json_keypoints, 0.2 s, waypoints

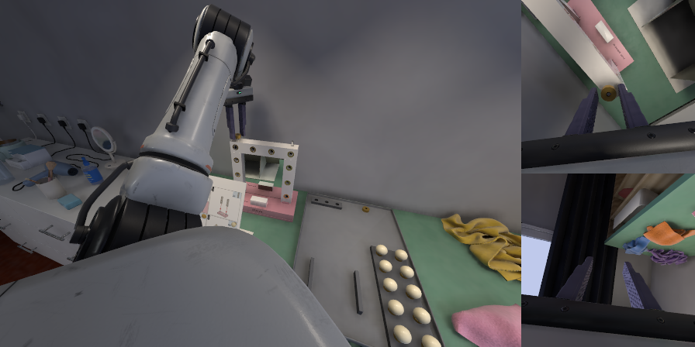R 527 -310 234, 78 -38 -50, 44 90 0, 56. L 309 724 314, 0 0 -100, -95 -32 0, 37. Base. Head 65 33. Camera 108 81 568, 35 76 -55, 91 -42 0
{"right": {"points": [433.7, -264.1, 294.2, 510.6, -343.7, 234.2, 543.6, -275.6, 233.9]}, "left": {"points": [309.1, 723.5, 433.9, 282.0, 714.9, 313.9, 336.3, 733.0, 314.0]}, "base": [0.0, 0.0, 0.000], "head": [1.135, 0.577]}

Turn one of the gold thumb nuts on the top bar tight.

{"right": {"points": [433.8, -264.2, 294.2, 510.6, -343.9, 234.2, 543.6, -275.7, 233.9]}, "left": {"points": [308.2, 723.9, 432.4, 281.2, 714.8, 312.3, 335.2, 733.8, 312.4]}, "head": [1.133, 0.577]}
